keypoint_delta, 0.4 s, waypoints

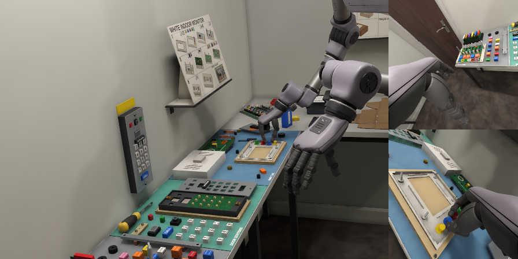R 240 674 1874, -4 100 -2, -100 -5 -3, 6, tips 15 31 124, 22 59 126, 5 44 66, -12 42 58, -28 39 53. L 204 423 908, 0 100 0, 93 0 36, 96, tips 15 12 123, 26 -105 124, 5 -106 125, -16 -106 122, -40 -102 103. Base. Camera 706, -3 30 95, 99 11 0

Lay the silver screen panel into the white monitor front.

R501458500504500501495500500t500499500i500504499m500499508r500498508l500498505 L500500500 B500500500
